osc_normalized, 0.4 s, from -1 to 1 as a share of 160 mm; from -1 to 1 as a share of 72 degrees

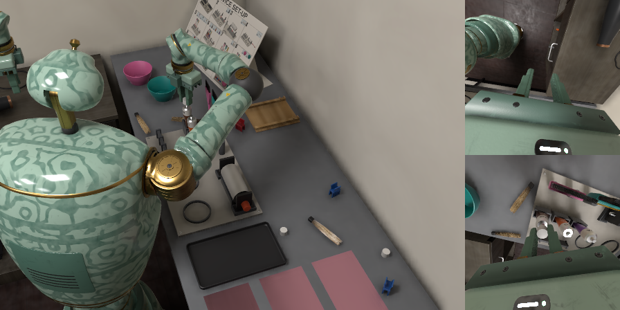R 539 -145 158, 0 -1 -100, -49 -87 0, 20. L 383 333 263, 0 0 -100, 87 48 0, 36. Base. Camera -681 -527 1160, 70 13 -70, 19 -98 0

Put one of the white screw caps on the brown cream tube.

[0.009, -0.011, -0.046, 0.000, 0.000, 0.000, 0.78, 0.000, 0.000, 0.000, 0.000, 0.000, 0.000, 0.35, 0.000, 0.000, 0.000]
